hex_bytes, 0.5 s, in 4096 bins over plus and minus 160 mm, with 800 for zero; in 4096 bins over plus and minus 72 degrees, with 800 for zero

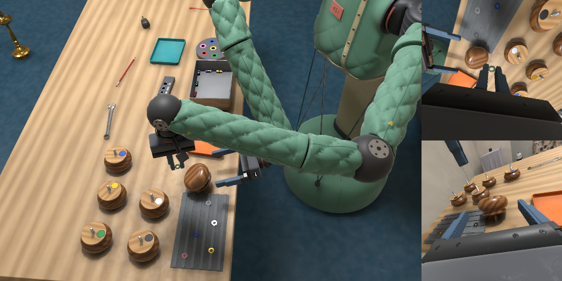R -48 1026 730, -98 19 -11, -9 11 99, 110. L -156 930 681, 0 100 0, -98 0 -19, 15. Camera 1099, -5 77 63, 100 7 0

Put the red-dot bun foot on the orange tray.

7BE7FB8D58008008000138017FF7FF800800800FFC
